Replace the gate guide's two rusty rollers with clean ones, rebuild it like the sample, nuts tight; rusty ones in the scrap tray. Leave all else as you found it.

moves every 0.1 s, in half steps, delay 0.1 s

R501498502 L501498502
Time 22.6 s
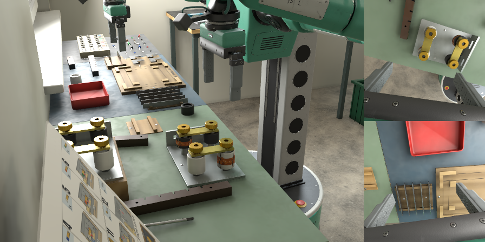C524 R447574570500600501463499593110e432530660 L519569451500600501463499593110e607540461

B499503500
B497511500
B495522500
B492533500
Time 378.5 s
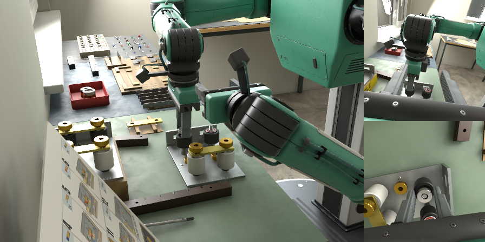C524 R497603472497600508473491596032e489547560 L514561438472506596596499528059e601608417

hold
R501498502498500499468
hold
hold
R502498501502500501500
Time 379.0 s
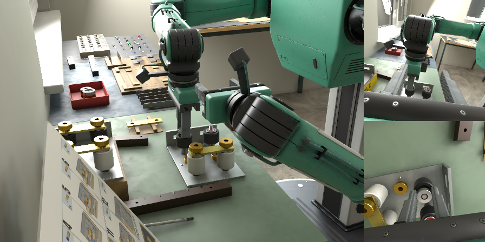C524 R497604472498600507473492596025e489548561 L514561438472506596596499528059e601608417

R501496502511500504500e514488475 Le498500501
R501496502519500506500
R501498502521500506500
R501498502519500506500
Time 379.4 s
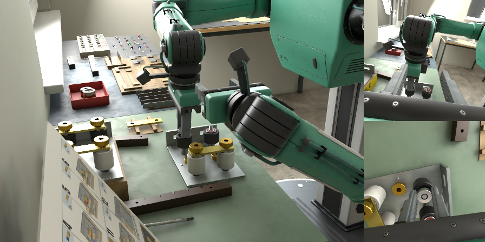C524 R497604473495599516474484595025e491546557 L514561438472506596596499528059e601608417

R501498502511500504500
hold
hold
hold
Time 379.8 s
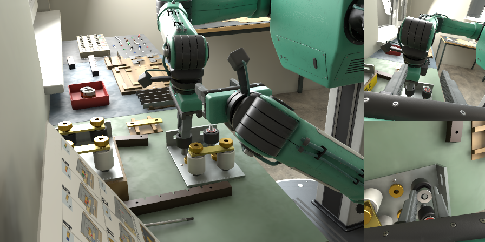C524 R497603473493597524474475593025e494545552 L514561438472506596596499528059e601608417

hold
R502498501
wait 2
R500494506502500501500
R501490511
R500490513
hold
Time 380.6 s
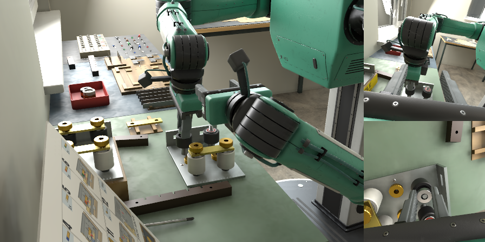C524 R497603473493597524474475593025e493545553 L514562437472506596596499528059e601608417

hold
R501490511504500499500
hold
hold
